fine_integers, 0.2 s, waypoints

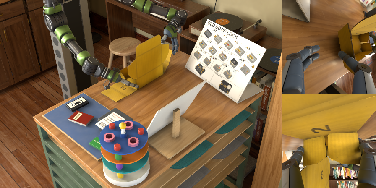R 533 -78 34, 13 81 -58, -99 16 0, 126, tips 0 -74 144, 12 73 146, -12 76 143. L 524 249 72, 39 -56 -73, -25 -83 51, 49, tips 0 34 146, 12 -32 147, -12 -33 147. Base. Camera 1784 -1126 1160, -59 54 -60, 69 72 -4
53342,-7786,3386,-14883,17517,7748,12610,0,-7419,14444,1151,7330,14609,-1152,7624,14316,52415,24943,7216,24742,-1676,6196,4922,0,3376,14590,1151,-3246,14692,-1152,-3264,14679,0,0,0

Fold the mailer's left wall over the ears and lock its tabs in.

53356,-7773,3383,-14892,17513,7737,11703,0,-5595,14962,1152,5411,15120,-1152,7078,14546,52221,20540,7732,23234,-2030,5826,4926,0,3388,14587,1152,-3256,14685,-1152,-3274,14672,5,3,1
